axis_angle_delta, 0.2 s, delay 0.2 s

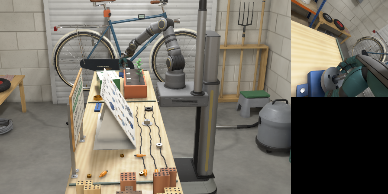R 398 -368 65, -1 -1 -100, 66 -75 0, 49, tips 13 7 105, 21 69 105, 5 68 106. Base. Camera 392 2197 766, -6 -94 -34, -100 6 0

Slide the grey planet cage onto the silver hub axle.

position: -0.1 0.0 -0.2; gripper: 3.4; thumb: 0.3 2.1 -0.3; index: -0.2 -1.2 -0.2; middle: 0.0 -0.9 -0.2
